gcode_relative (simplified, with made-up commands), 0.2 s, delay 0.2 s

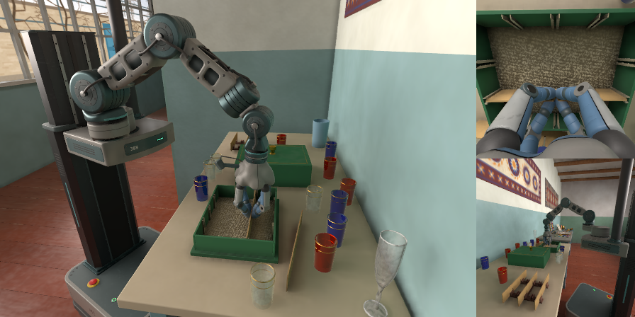R 602 37 52, -6 -3 -100, 35 94 -5, 5, tips 0 -12 156, 12 0 155, 0 12 156, -13 0 156. Base. Camera 933 -508 481, -52 76 -39, 83 56 -2

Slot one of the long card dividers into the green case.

G91 G1 X0.0 Y0.0 Z0.0 A0.0 B0.0 C0.0 S28.2
M100 (thumb) 0.0 -8.8 0.9
M100 (index) 9.1 0.0 1.4
M100 (middle) 0.0 8.1 1.5
M100 (ring) -8.1 0.0 1.5
